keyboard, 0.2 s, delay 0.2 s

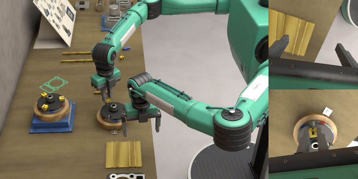R -119 994 1273, 1 100 0, 77 0 64, 17. L 15 998 1082, 0 100 0, 98 0 18, 110. Camera 1082, -1 60 80, 100 1 0

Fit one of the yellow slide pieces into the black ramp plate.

R> d1 f1 s1 x6 L> s1
